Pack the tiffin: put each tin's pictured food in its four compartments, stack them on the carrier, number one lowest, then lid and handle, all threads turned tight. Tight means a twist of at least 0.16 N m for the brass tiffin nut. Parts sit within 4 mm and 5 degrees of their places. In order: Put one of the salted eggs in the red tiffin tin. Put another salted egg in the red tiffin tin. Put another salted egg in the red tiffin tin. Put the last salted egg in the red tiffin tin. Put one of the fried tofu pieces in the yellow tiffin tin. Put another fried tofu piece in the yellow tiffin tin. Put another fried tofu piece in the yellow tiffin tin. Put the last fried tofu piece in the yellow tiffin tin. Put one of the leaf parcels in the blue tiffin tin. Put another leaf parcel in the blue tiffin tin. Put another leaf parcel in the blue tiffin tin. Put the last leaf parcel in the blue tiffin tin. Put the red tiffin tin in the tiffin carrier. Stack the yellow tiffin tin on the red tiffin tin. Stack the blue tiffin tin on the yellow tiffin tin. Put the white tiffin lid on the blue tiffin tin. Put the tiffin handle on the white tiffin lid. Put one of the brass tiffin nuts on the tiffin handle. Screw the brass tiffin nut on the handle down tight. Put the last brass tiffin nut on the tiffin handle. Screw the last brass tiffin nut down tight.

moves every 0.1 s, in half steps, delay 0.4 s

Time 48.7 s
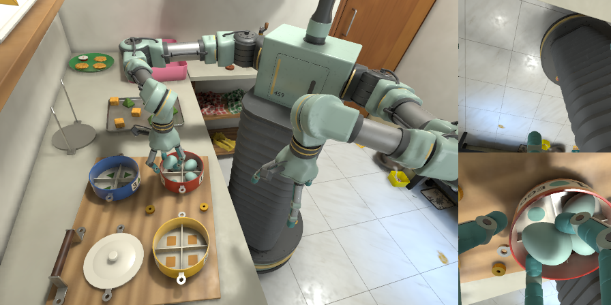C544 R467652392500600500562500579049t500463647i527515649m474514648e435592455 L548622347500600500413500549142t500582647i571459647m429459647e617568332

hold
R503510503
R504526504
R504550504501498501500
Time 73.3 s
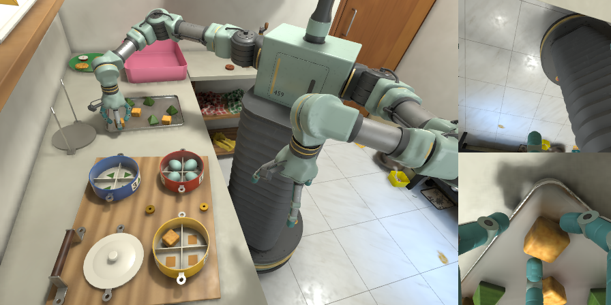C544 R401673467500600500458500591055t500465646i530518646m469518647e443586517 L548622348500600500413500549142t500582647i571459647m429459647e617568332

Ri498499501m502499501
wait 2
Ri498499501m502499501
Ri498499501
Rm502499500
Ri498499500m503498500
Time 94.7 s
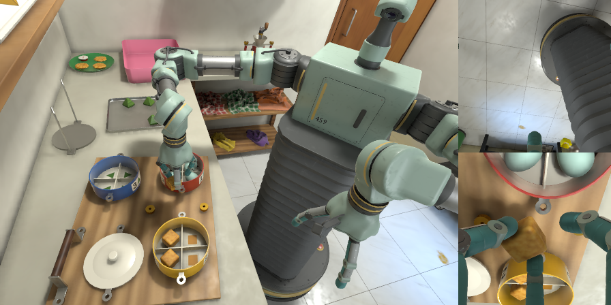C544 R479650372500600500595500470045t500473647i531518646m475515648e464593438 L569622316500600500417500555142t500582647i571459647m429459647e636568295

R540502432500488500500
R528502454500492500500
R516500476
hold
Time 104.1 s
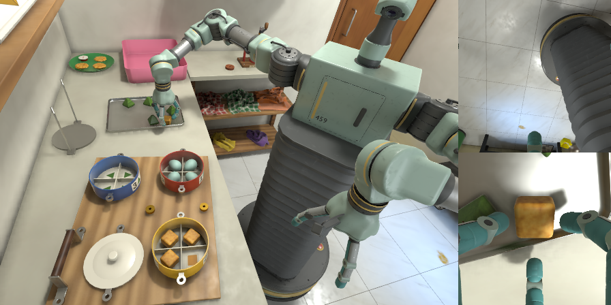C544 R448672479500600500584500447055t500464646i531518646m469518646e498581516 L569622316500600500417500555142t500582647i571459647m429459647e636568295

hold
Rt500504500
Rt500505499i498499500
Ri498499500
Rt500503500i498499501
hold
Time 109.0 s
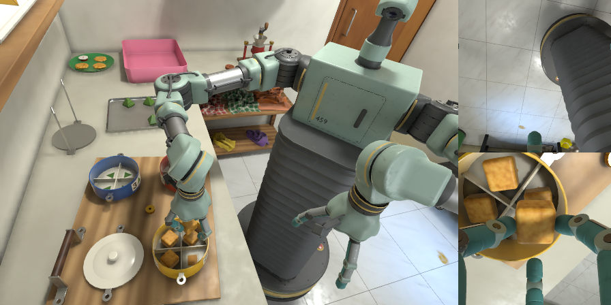C544 R492652336501600500595499530046t500472646i525515649m469518646e474593404 L569622316500600500417500555142t500582647i571459647m429459647e636568295

R500496500
hold
hold
hold
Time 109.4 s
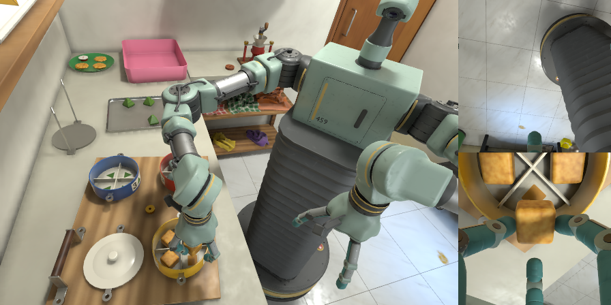C544 R496652324500600500593500537046t500472646i525515649m469518646e480593393 L569622316500600500417500555142t500582647i571459647m429459647e636568295

hold
R501498504
hold
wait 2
R503510503500498500500
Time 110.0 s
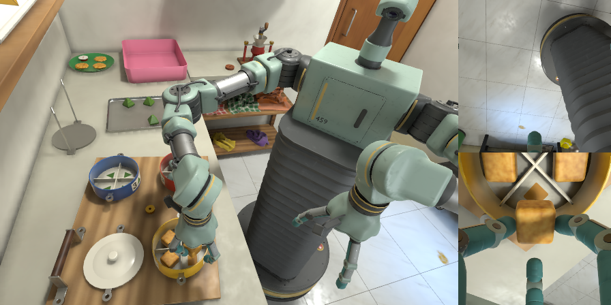C544 R496652324500600500593500537046t500472646i525515649m469518646e480593393 L569622316500600500417500555142t500582647i571459647m429459647e636568295

R503526503500496500500
R503550503
R501564504501496501500
R501564504
R501554504500498500500
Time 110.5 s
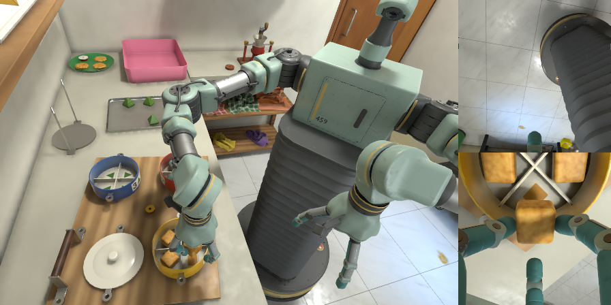C544 R496653324500600500593500537046t500472646i525515649m469518646e480593393 L569622316500600500417500555142t500582647i571459647m429459647e636568295

R501534501
R501520501
hold
R503502503
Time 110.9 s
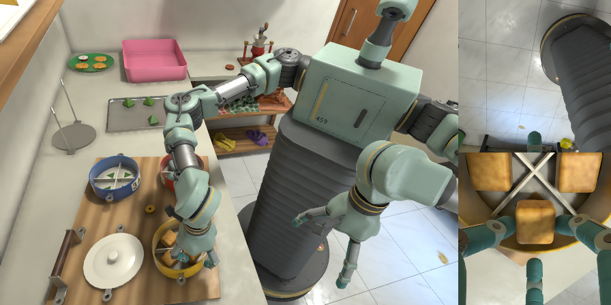C544 R496663324500600501592500539046t500472646i525515649m469518646e481599393 L569622316500600500417500555142t500582647i571459647m429459647e636568295

hold
hold
Rt500497500i503502500
Rt500498499
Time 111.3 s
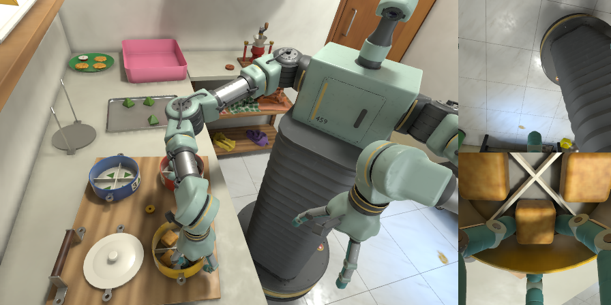C544 R496669324500600500592500540046t500472646i525515649m469518646e482603393 L569622316500600500417500555142t500582647i571459647m429459647e636568295

Rt500498499
Rt500496500
Ri501500499
hold
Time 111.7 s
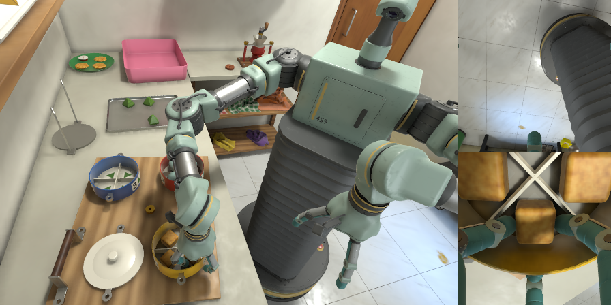C544 R496669324500600500592500540049t500470646i527516649m469518646e482603393 L569622316500600500417500555142t500582647i571459647m429459647e636568295

hold
hold
hold
R501486501
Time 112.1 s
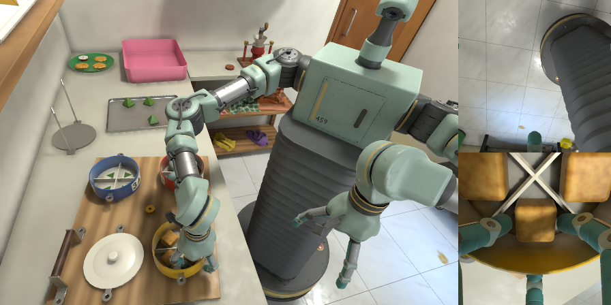C544 R496669324500600500592500540052t500467646i528517648m469518646e482603393 L569622316500600500417500555142t500582647i571459647m429459647e636568295

R501472501
R501444501i501500499
R500422503
R500418503
R500434503
R503462503
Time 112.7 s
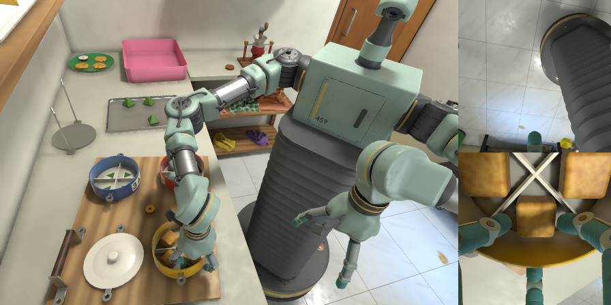C544 R496666324500600500592500540052t500467646i528517648m469518646e482601393 L569622316500600500417500555142t500582647i571459647m429459647e636568295

hold
R501494501
hold
hold
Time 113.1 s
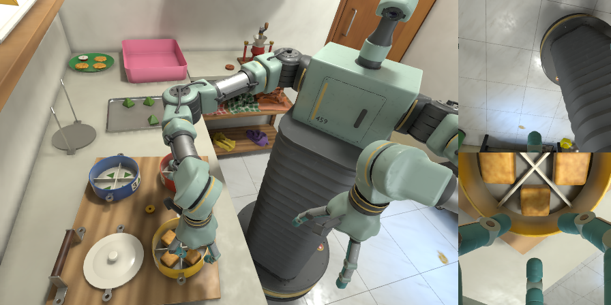C544 R496653324500600500592500540052t500467646i529517647m469518646e480592393 L569622316500600500417500555142t500582647i571459647m429459647e636568295

Rt500499501i501501500
Rt500493503i507504502m494503502
Rt500481504i520511504m482511504
Rt500466503i533519502m470518503
Rt500462499i534520498m468519499
Ri524514496m476514496
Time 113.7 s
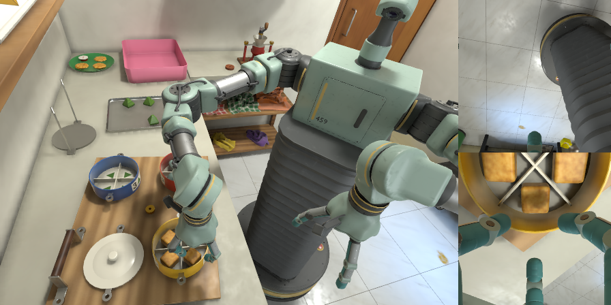C544 R496652324500600500592500540056t500464647i530518647m468518647e480592393 L569622316500600500417500555142t500582647i571459647m429459647e636568295

Rt500483496
Rt500492497
Ri502501499
R501498504t500505499i497498499m503498499
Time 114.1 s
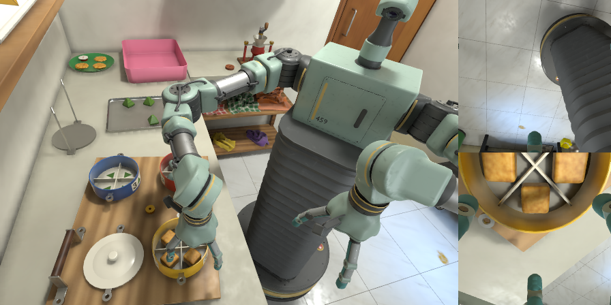C544 R496652324500600500592500540129t500428650i563536649m437536650e480592393 L569622316500600500417500555142t500582647i571459647m429459647e636568295

R498496516500504500500t500514500i490494500m510494500
R492496532500508500500m510494500
R486494560500516500500t500510500i491495500m510494500
R477492586500522500500t500506500i491495500m509494500
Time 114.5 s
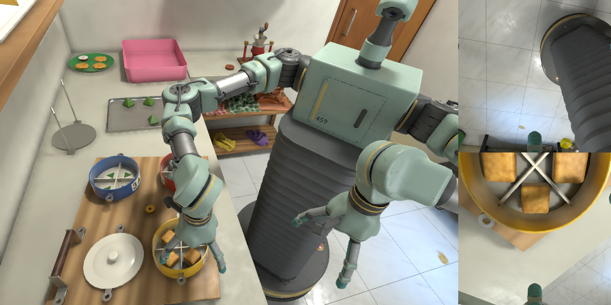C544 R496652324500600500592500540142t500418646i570540647m430541647e480592393 L569622316500600500417500555142t500582647i571459647m429459647e636568295

R472490610500528500500t500505500i491495500m509494500
R467490622500532500500t500505500i491495500m510494500
R467492628500534500500t500506500i491495500m510495500
R466490629500536500500t500507500i491495500m510495500
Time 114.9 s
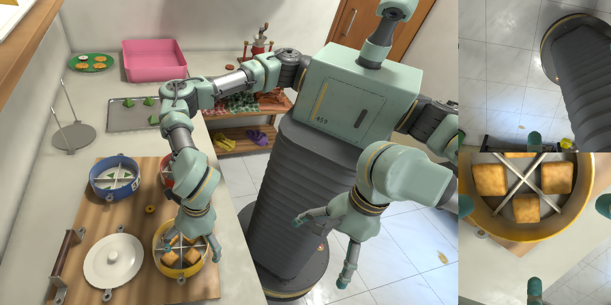C544 R494652333500600500595500532117t500433647i557533647m443533647e475593402 L569622316500600500417500555142t500582647i571459647m429459647e636568295

R467490628501534499500t500508500i491495500m510495500
R467490628503534500500t500508500i491494498m510494496
R467492628503534500500t500508500i490494494m510494492
R467494628501536501500t500508500i490494490m507496493
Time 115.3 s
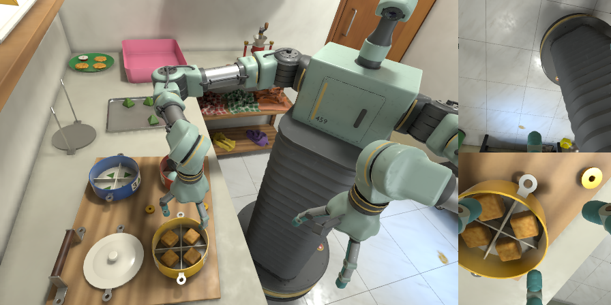C544 R488651353500600499599500514098t500439647i548528647m453527647e468593418 L569622316500600500417500555142t500582647i571459647m429459647e636568295

R467496628500534500500t500509498i495497494m504497494
R467498628500534500500t500512493i497499496m502499497
R467498628501534499500t500510493i499500500m501500500
R467498628501534499500t500503502i495497497m505497498
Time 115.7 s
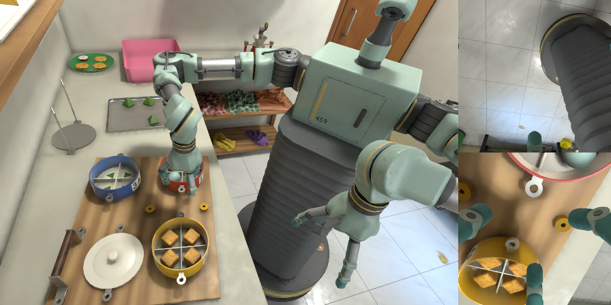C544 R481650379500600500599500489069t500450647i534519642m467519640e464593447 L569622316500600500417500555142t500582647i571459647m429459647e636568295

R466498627500534500500t500499501i500500499m500500499
R467500628500534500500t500502497m499500500
R467500628501534501500t500505495i498499499m502499499
R467498628501534501500t500502496i501500500m499501500
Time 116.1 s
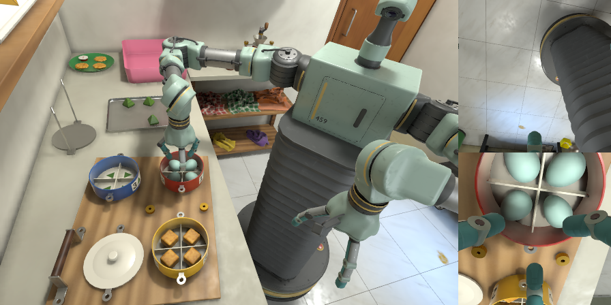C544 R475650399500600500596500471058t500462641i531518638m469518638e467591466 L569622316500600500417500555142t500582647i571459647m429459647e636568295

R469498627500534500500t500500497
R469498627500536500500t500499499
R467500628500536500500t500500499e572470581
R467502628501534501500
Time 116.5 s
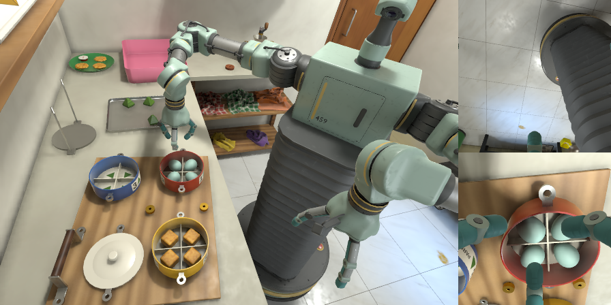C544 R469650423500600500587500451053t500464639i530517637m471517637e476584490 L569622316500600500417500555142t500582647i571459647m429459647e636568295

R466504627500534500500
R466506627500534500500
R467508628500534500500
R469508627501534501500
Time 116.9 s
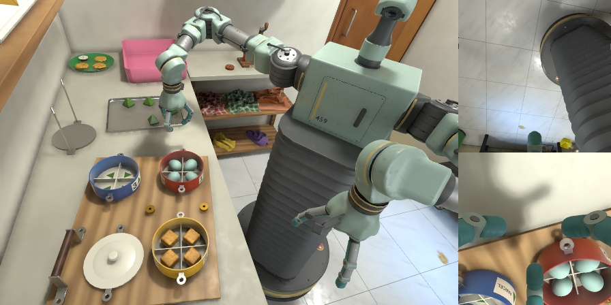C544 R463650446500600500574500433056t500464638i531517637m469518637e489577508 L569622316500600500417500555142t500582647i571459647m429459647e636568295

R469508627501534501500e540498528
R467506625501534501500e536500523
R469506618500532500500e528502518
R473506605501528501500e515506510
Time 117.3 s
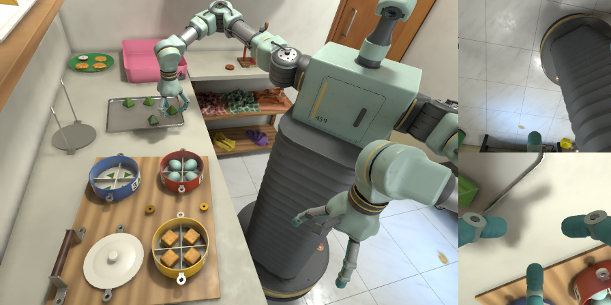C544 R456652469500600499558499418056t500464637i531517637m469518637e501573518 L569622316500600500417500555142t500582647i571459647m429459647e636568295

R481502579501522501500
R487500553501516501500
R494498528
hold
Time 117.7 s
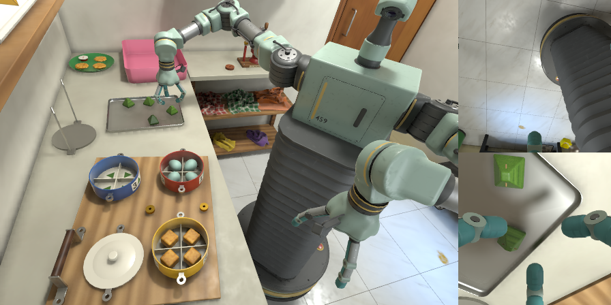C544 R450654492500600500539499408056t500464637i531517637m469518637e509572523 L569622316500600500417500555142t500582647i571459647m429459647e636568295

hold
hold
hold
hold
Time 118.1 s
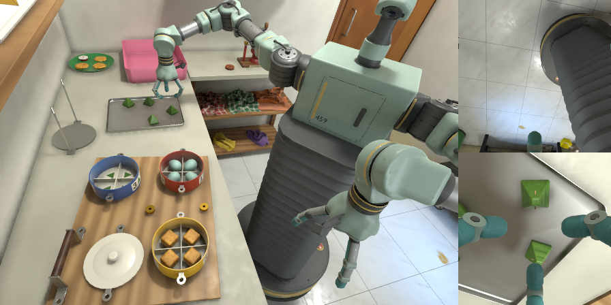C544 R448655501500600500531500405056t500464637i531517637m469518637e511573524 L569622316500600500417500555142t500582647i571459647m429459647e636568295

R504498499
hold
hold
R503496500
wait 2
R503512500
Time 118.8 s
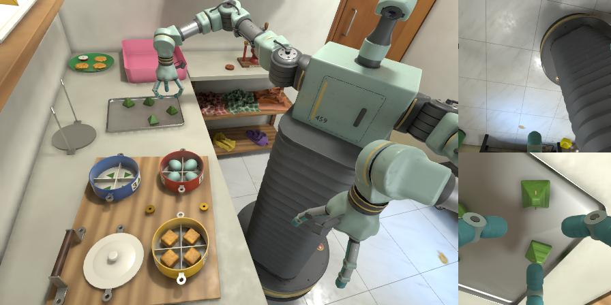C544 R448655501500600500531500405056t500464637i531517637m469518637e511573524 L569622316500600500417500555142t500582647i571459647m429459647e636568295

R501532499
R503558497
R502574496499498499500
R503578497
R501572499e479540490
R503558500
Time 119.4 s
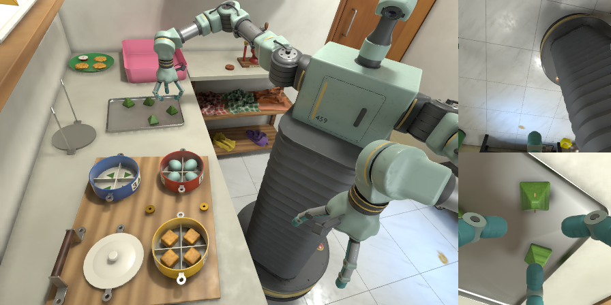C544 R448660500500600500531500405056t500464637i531517637m469518637e509575524 L569622316500600500417500555142t500582647i571459647m429459647e636568295

R503546500
R503530500
R503518500
hold
